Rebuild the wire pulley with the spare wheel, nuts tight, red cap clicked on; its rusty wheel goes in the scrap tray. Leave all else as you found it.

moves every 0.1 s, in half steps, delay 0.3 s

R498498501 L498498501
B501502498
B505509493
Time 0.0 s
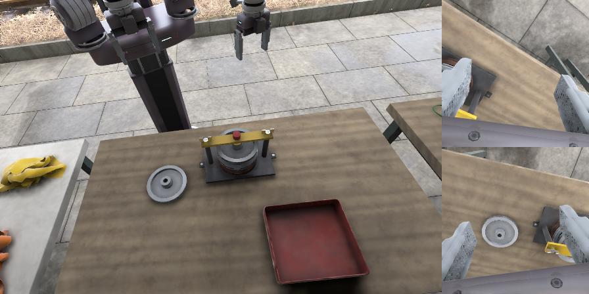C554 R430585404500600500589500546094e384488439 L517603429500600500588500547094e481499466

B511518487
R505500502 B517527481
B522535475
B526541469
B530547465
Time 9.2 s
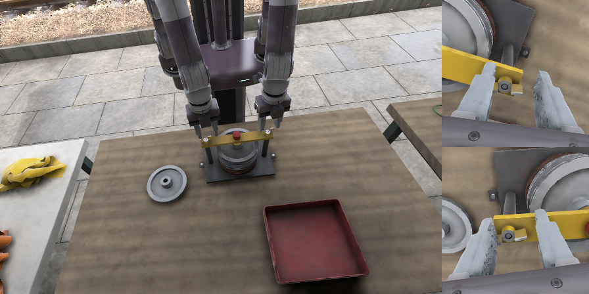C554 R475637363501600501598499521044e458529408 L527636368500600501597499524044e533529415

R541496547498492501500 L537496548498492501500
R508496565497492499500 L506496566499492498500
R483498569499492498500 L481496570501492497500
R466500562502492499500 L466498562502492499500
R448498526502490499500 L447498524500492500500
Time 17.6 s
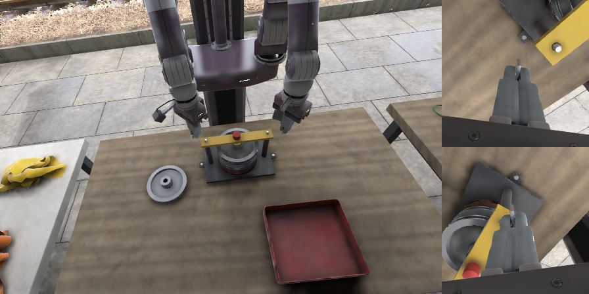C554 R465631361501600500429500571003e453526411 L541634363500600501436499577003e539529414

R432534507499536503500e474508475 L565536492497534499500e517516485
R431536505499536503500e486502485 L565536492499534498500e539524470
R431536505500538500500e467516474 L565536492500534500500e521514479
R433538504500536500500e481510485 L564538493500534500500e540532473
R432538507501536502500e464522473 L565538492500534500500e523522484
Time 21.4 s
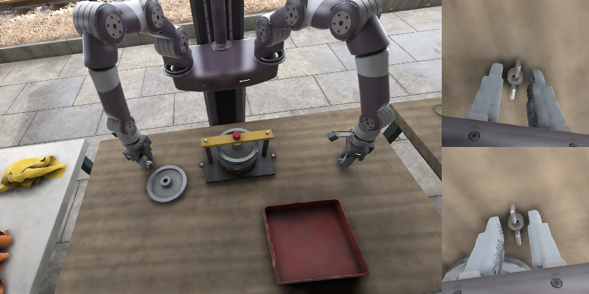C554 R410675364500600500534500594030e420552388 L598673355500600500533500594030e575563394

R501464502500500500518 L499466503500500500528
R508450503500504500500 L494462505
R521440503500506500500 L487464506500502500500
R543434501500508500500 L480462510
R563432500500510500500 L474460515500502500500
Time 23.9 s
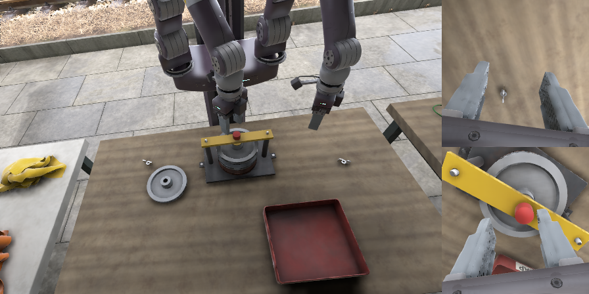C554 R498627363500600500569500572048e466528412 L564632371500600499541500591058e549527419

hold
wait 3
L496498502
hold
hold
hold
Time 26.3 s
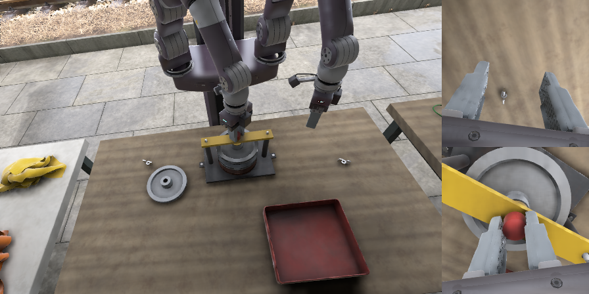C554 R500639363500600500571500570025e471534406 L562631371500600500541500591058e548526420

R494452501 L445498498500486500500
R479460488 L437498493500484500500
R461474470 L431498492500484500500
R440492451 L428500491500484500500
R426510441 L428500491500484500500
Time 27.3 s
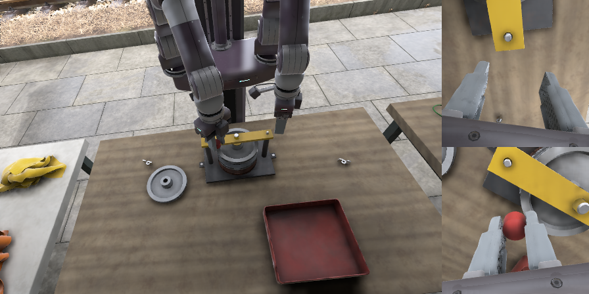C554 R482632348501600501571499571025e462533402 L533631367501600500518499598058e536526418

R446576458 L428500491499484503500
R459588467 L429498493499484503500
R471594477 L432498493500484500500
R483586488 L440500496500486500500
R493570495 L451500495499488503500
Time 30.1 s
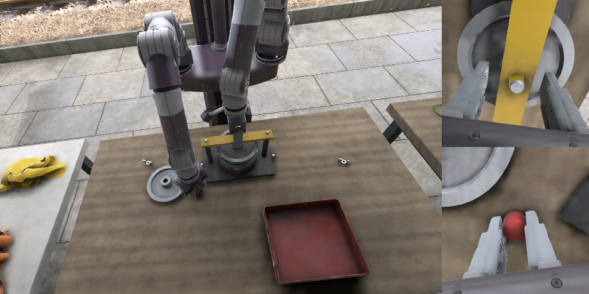C554 R461676330500600500570500571025e455565375 L499641363500600500490500600058e519535409

L500498500500500500460
L501498502500500500460
L501498502500500500490
R499496503 L501496502500500500490
R499488503 L501486502500500500490
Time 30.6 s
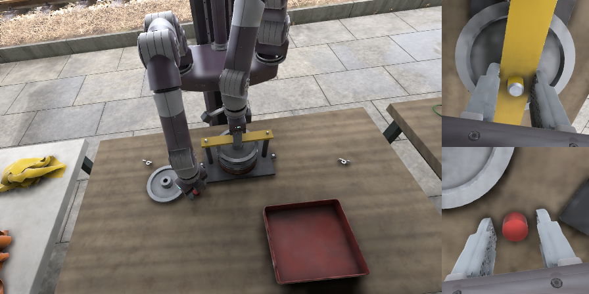C554 R461677331500600500570500571048e455565375 L499641363500600500490500600035e519536409

R502480504 L501472502
R502472504 L501454502
R502464504500502500514 L504438503
R502450504495506498500 L513434505498504501500
R505438506492510497500 L530442507500510500500
R513424513489516496500 L561462515500514500500
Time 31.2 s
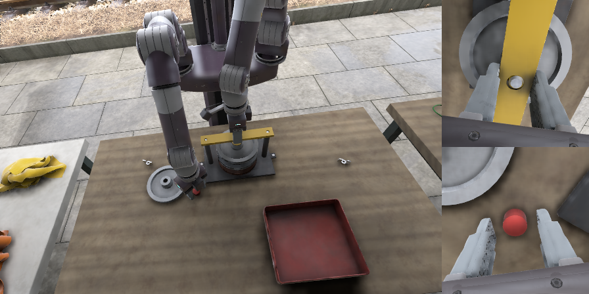C554 R461674331500600500570500571048e455562376 L499637363500600500490500600036e519533411

R520414522485520496500 L588482519500514500500
R528414531482524495500e507420559 L598500523500514500500e526492512
R536422540481526494500e506458530 L600512522500516500500e538492506
R542434548481526494500 L597522521500514500500
R545440556481526494500 L596530522499514498500
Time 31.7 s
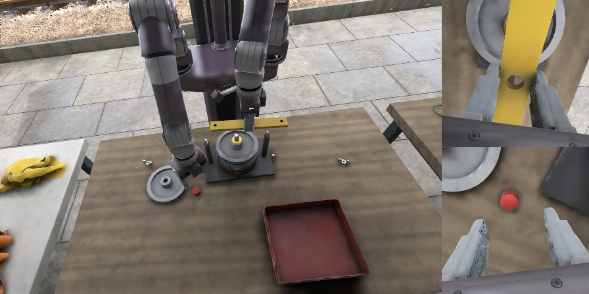C554 R464656333502600491578504562062e455547386 L511626365500600500500500600036e528527419

R548448561481526494500 L594530523499514498500
R552456564481526494500 L593530521500512500500
R555464566480526492500 L593534521502512499500
R555470566480526492500 L593536521501514497500
R554474565481526494500 L590538520499514498500
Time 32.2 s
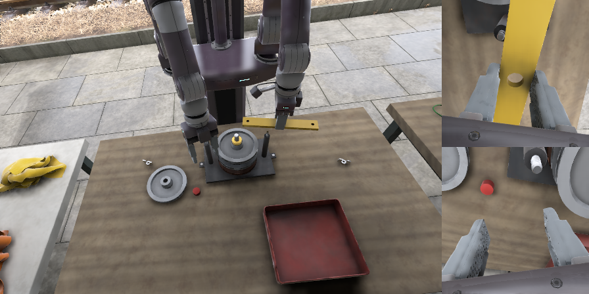C554 R475638346503596472591509540062e458530406 L538633371499600500515500599036e538526420

R553478563481526494500 L586542520499512498500
R551484557480526492500e511508546 L583548519499512498500
R545492551480526492500e520504528 L580552518499514498500
R540504540481526494500e533508513 L577558516499514498500e560540468
R536512531481526494500e540518505 L568564516500512500500
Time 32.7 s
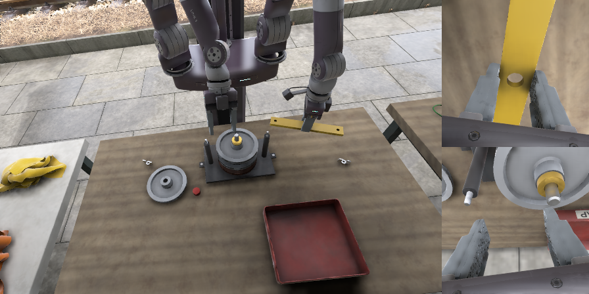C554 R489630361500590456598508517062e460527427 L561643375499600500526500597036e551531415

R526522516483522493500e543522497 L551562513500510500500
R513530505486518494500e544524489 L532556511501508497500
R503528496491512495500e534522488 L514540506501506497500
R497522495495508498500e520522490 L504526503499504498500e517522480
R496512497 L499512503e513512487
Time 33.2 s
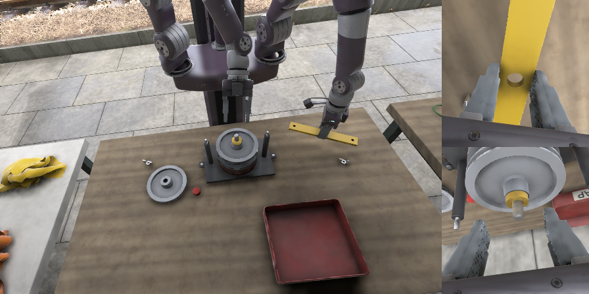C554 R501632373492579440599503490062e469531431 L582662379499600500539500592036e566543407

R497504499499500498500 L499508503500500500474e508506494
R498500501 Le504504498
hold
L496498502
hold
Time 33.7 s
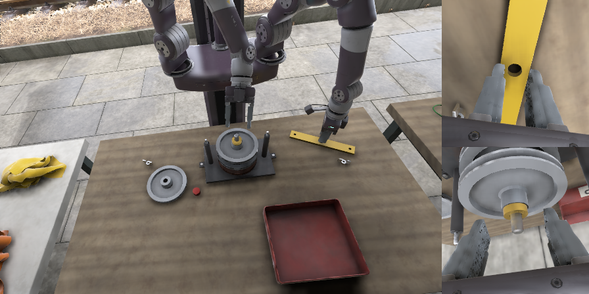C554 R502637371489577437599500483062e474535429 L585669380500600500542500591024e570548404

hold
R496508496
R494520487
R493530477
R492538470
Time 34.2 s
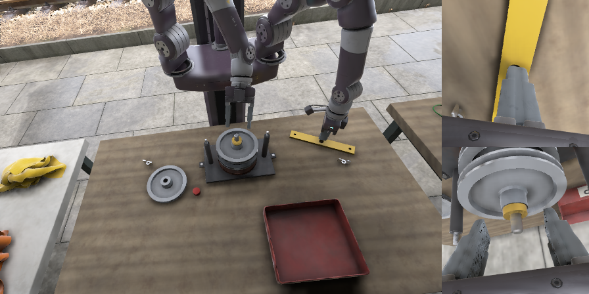C554 R502637371489577437599500483062e474535429 L585669380500600500541500591000e570548403

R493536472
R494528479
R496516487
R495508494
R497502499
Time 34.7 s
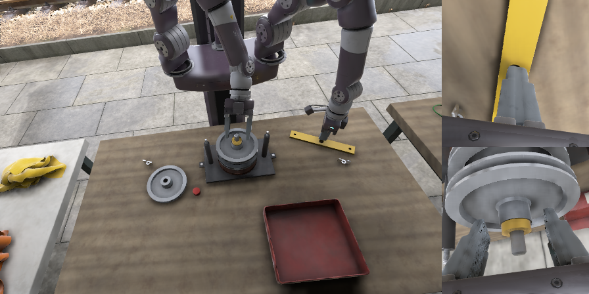C554 R500646365489577437598500483062e477542423 L585669380500600500541500591000e570548403

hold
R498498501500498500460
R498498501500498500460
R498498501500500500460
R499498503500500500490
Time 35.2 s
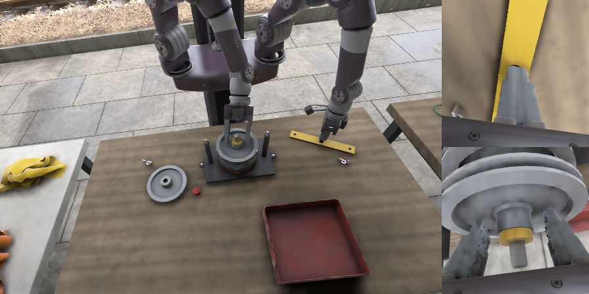C554 R500648363489577437599500483062e478544421 L585669380500600500541500591000e570548403

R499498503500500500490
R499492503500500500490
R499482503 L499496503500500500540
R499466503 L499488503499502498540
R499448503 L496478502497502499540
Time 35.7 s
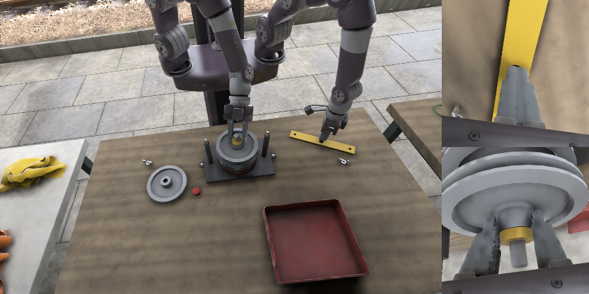C554 R500648362489577437599500483036e478544421 L585669380500600500541500591000e570548403

R498432505 L492466502496504497523
R499424503 L492458502496506496500
R497426504 L486452503495508494500
R497430504 L479450502493508495500
R488444488497504499500 L470452502493510495500
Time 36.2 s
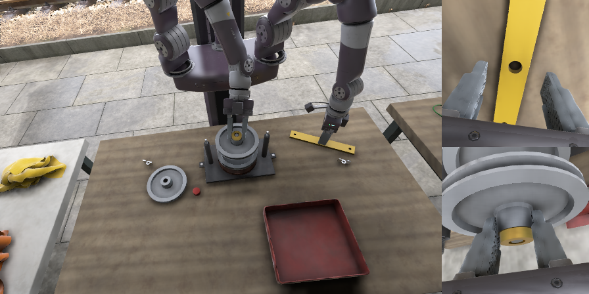C554 R500640363489577437599500484037e474538424 L584665380501600499543500590062e568545406

R475458468497508499500 L464456500493510495500
R460476451500510500500 L459460498495510494500
R454488443504510498500 L457464499494512492500
R452494443505510497500 L453468501492512493500
R456494446504510498500 L450470502492512493500
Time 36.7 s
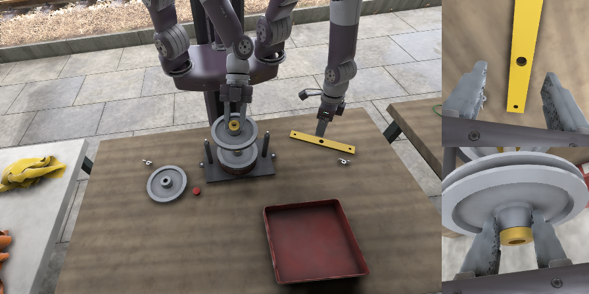C554 R497626359488577438598500481037e467530427 L578653380506600492550504586062e559534413

R457496450502510499500 L451474504493512495500
R457498450500508500500 L450478502493510495500
R459500449500508500500 L447482502493510495500
R460498451498508501500 L447482502493510495500
R461498452498508501500 L445484502492510493500
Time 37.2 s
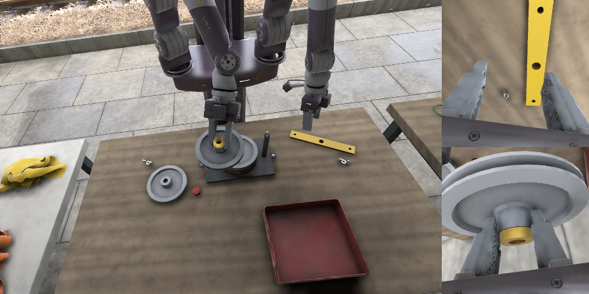C554 R485627343484581444596500472037e465531417 L566644379512598484560505580062e548528422

R461500452497508499500 L445486502492512493500
R464502453497508499500 L445488502493512495500e478500522
R464502453498508501500 L445488502493510495500e478498515
R466504454498508501500 L446490500493510495500e479498512
R467504456498508501500 L447492502493510495500e480500510
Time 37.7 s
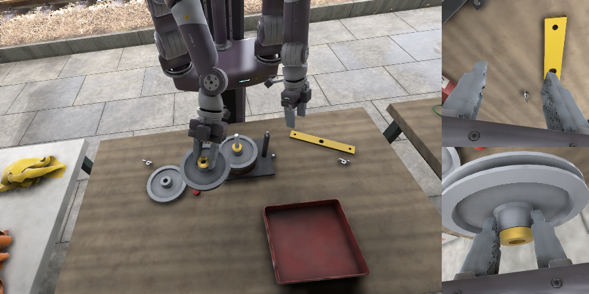C554 R474630329480581446594500465037e463535407 L551640379517596476568506573062e539527431

R469506460498508501500 L445492502493510495500e480498505
R471506463497508499500 L445492502493510495500
R472510465497506499500 L445494501493512495500
R473512464498506501500 L445494501493512495500e479504499
R475514468498506501500 L445494501493510495500e475500490
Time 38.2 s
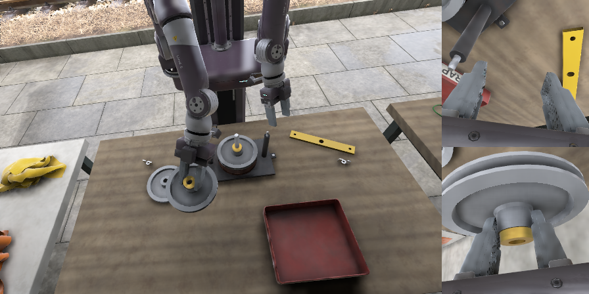C554 R464634316475582448591501458037e461541397 L536637379520592468575507566062e534527436

R476518469497508499500 L446496500493510495500
R480520472497506499500 L445496498493512495500
R480520474496506502500 L446498500492512493500
R484522477496506502500 L445500498492512493500
R486526480498506501500 L446502495492514493500
